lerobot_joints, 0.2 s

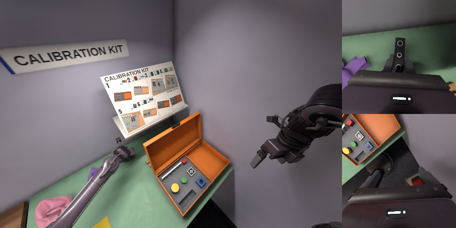R joints 23 125 -23 131 -71 26 122, 303 -413 323, 0 0 -100, 0 -100 0, 110. L joints 18 25 -33 83 -8 -62 60, 608 219 41, 54 17 -82, 30 -96 0, 27. Torso joints 798. Base. Head -9 39. Camera 139 -14 740, 77 -12 -63, -15 -99 0
{"right_j1.pos": 23.0, "right_j2.pos": 124.5, "right_j3.pos": -23.0, "right_j4.pos": 131.3, "right_j5.pos": -70.8, "right_j6.pos": 25.8, "right_j7.pos": 121.9, "right_grip.pos": 100, "left_j1.pos": 17.9, "left_j2.pos": 24.8, "left_j3.pos": -32.7, "left_j4.pos": 83.0, "left_j5.pos": -8.2, "left_j6.pos": -61.8, "left_j7.pos": 59.8, "left_grip.pos": 25, "t1.pos": 798.0, "forward.pos": 0.0, "left.pos": 0.0, "turn_left.pos": 0.0, "pan.pos": -8.6, "tilt.pos": 38.9}

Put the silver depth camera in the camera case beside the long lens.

{"right_j1.pos": 23.2, "right_j2.pos": 124.6, "right_j3.pos": -23.1, "right_j4.pos": 131.4, "right_j5.pos": -70.8, "right_j6.pos": 25.8, "right_j7.pos": 121.9, "right_grip.pos": 100, "left_j1.pos": 16.7, "left_j2.pos": 25.3, "left_j3.pos": -31.6, "left_j4.pos": 86.3, "left_j5.pos": -9.0, "left_j6.pos": -64.1, "left_j7.pos": 59.9, "left_grip.pos": 0, "t1.pos": 798.0, "forward.pos": -0.1, "left.pos": 0.0, "turn_left.pos": 0.0, "pan.pos": -8.6, "tilt.pos": 38.9}
